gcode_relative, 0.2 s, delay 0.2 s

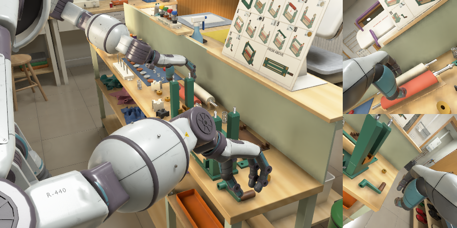R 495 -430 93, 16 -17 -97, 99 7 15, 25, tips 21 35 153, 30 80 155, 5 80 154. L 645 274 88, 38 0 -93, -93 0 -38, 51, tips 21 -22 153, 29 -94 154, 6 -94 154. Base. Camera 77 -1001 672, 32 82 -47, 92 -38 -4

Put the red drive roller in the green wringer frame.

T1 G91 G1 X0.0 Y0.0 Z0.0 A0.0 B0.0 C0.0 S25.0
T2 G91 G1 X0.8 Y0.3 Z-19.4 A0.0 B0.0 C0.0 S51.0
